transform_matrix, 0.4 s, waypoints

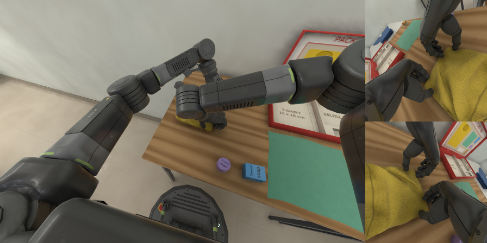R 434 -5 27, -1 2 -100, 65 -76 -2, 27, tips 15 26 124, 21 68 125, 4 68 126, -13 68 122, -28 70 109. L 547 -11 27, 1 2 -100, 54 84 2, 26, tips 15 -26 125, 21 -68 125, 4 -67 126, -12 -68 122, -28 -70 109. Base. Camera 148 19 456, 53 16 -83, 24 -97 -4
right matrix: 0.762 0.647 -0.010 0.434 0.648 -0.762 0.016 -0.005 0.003 -0.019 -1.000 0.027; gripper: 0.027; thumb: 0.015 0.026 0.124; index: 0.021 0.068 0.125; middle: 0.004 0.068 0.126; ring: -0.013 0.068 0.122; little: -0.028 0.070 0.109
left matrix: -0.844 0.536 0.010 0.547 0.536 0.844 0.016 -0.011 0.000 0.019 -1.000 0.027; gripper: 0.026; thumb: 0.015 -0.026 0.125; index: 0.021 -0.068 0.125; middle: 0.004 -0.067 0.126; ring: -0.012 -0.068 0.122; little: -0.028 -0.070 0.109
base: 0.000 0.000 0.000

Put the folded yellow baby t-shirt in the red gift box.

right matrix: 0.762 0.647 -0.010 0.434 0.648 -0.762 0.016 -0.005 0.003 -0.019 -1.000 0.022; middle: 0.004 0.067 0.126
left matrix: -0.844 0.536 0.010 0.547 0.536 0.844 0.015 -0.011 0.000 0.018 -1.000 0.022; gripper: 0.027; thumb: 0.015 -0.025 0.124; index: 0.021 -0.067 0.125; middle: 0.004 -0.067 0.125
